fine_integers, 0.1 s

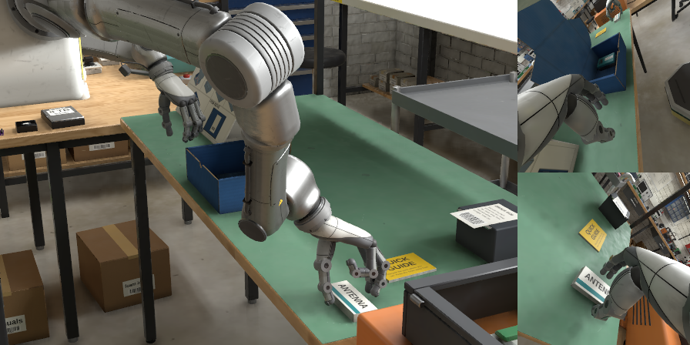R 486 -427 805, 0 -21 -98, 100 -1 0, 66, tips 12 10 134, 26 92 136, 7 92 135, -11 44 71. L 426 373 864, 0 0 -100, -49 87 0, 49, tips 13 -18 134, 25 -83 135, 7 -83 135, -11 -84 131. Base. Camera -110 -1514 1477, 35 87 -35, 93 -37 -2
48643,-42700,80520,21164,21042,-2247,6631,1187,956,13391,2585,9195,13555,654,9220,13544,-1089,4375,7115,42595,37326,86406,-7996,30371,8,4896,1321,-1796,13415,2535,-8303,13519,651,-8321,13549,-1143,-8391,13107,0,0,0

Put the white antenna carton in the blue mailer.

48611,-42624,79661,21119,21063,-2253,6501,1231,1120,13390,2587,9036,13555,653,9012,13543,-1091,4373,7122,42552,37357,86422,-7998,30375,10,4915,1365,-1769,13419,2532,-8315,13519,648,-8327,13545,-1140,-8395,13104,-2,8,0
